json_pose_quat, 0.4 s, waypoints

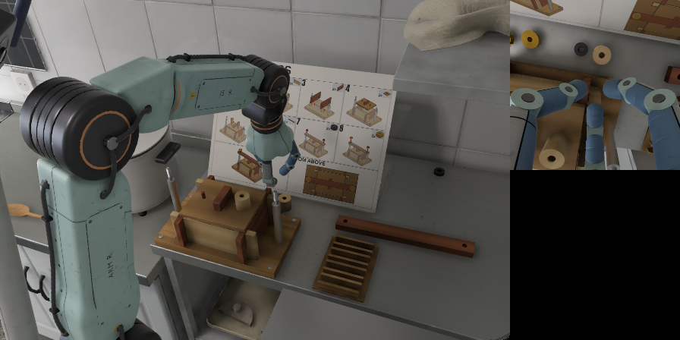R 426 42 131, 19 11 -98, -5 -99 -12, 19, tips 0 -17 146, 15 9 147, -15 9 147. Base. Camera -167 -479 774, 56 54 -63, 64 -76 -9
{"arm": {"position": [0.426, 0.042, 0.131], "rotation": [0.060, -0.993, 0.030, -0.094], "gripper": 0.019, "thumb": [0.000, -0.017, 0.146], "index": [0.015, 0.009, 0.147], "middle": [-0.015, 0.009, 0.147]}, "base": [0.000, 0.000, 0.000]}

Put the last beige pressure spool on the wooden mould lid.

{"arm": {"position": [0.466, 0.043, 0.089], "rotation": [0.138, -0.990, -0.032, -0.024], "gripper": 0.008, "thumb": [0.000, -0.012, 0.146], "index": [0.011, 0.007, 0.147], "middle": [-0.010, 0.006, 0.147]}}
